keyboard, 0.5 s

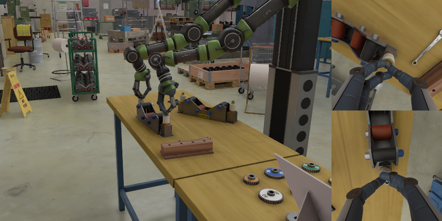R -133 471 1744, -7 100 -4, -89 -8 -46, 0, tips 0 -11 144, 12 -6 140, -12 10 147. L -1 472 1469, -6 100 6, 75 9 -66, 0, tips 0 10 143, 12 -9 146, -12 6 140. Base. Camera 595, 0 30 95, 100 0 0

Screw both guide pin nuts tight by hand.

R> w1 e13 j1 L> d1 f1 i1 e13 j1
